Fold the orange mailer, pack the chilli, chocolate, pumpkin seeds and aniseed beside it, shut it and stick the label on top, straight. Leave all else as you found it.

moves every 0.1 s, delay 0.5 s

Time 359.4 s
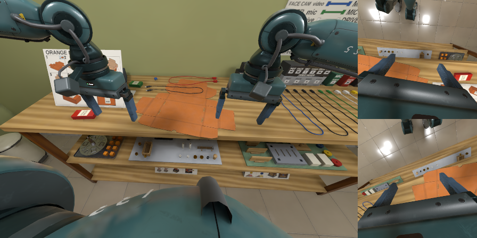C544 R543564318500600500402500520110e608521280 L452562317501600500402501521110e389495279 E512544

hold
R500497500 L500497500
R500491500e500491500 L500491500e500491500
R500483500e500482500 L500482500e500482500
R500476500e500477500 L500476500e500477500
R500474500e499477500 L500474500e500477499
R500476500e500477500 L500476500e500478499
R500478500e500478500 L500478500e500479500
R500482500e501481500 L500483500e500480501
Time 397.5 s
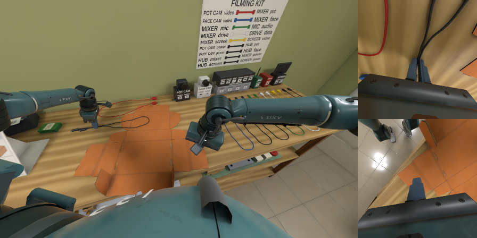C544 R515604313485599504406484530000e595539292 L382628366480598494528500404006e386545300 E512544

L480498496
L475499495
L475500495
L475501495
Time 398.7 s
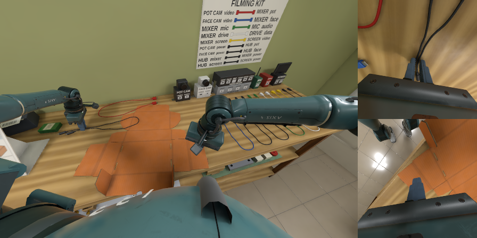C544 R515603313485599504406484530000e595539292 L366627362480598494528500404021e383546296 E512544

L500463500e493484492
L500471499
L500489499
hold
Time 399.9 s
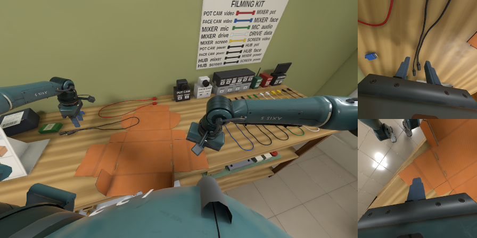C544 R519605314486599504406486530000e598539290 L369617363481598496518499402034e381541293 E512544

R553508509498500494500 L544496505495543497500
R545517507499500495500 L544496505495543498500
R534525505499500496500 L544496505495543499500
R519518503499500497500 L544496505495543499500
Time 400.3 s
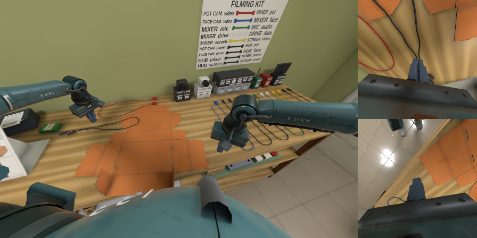C544 R542607318495600501405495531000e610539281 L388614365487599505455498411000e380541292 E512544

R506506501e501502500 L542498505495542500500e520492521
Re499498501 L533509504496537501500e520495520
R499500500 L524518503497529501500e516504515
L513516501498517500500e509505508
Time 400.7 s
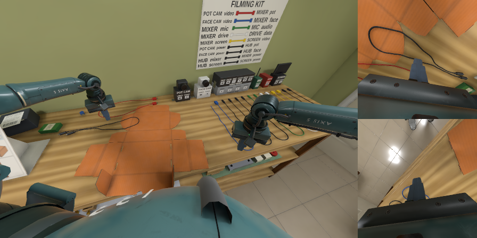C544 R564612322502600499405503531000e617540273 L407613367494600505410496457000e383541297 E512544

hold
hold
hold
B500500501
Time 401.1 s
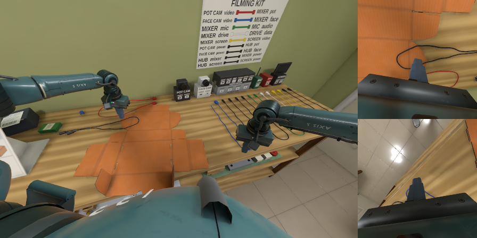C544 R569616322505600498405505531000e618541272 L424612369495600502402495517000e391538305 E512544

B497499509
B493497524
B489494541
B485492554
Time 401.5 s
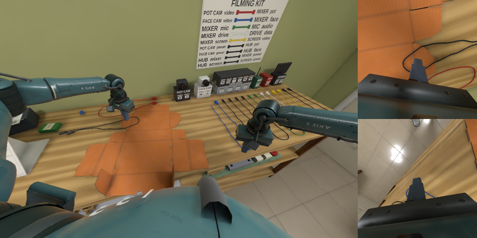C544 R569616322505600498405505531000e618541272 L428616370495600501405495532000e393540307 E512544

L500500500 B482491563
B481490567
B482490567
B483491561
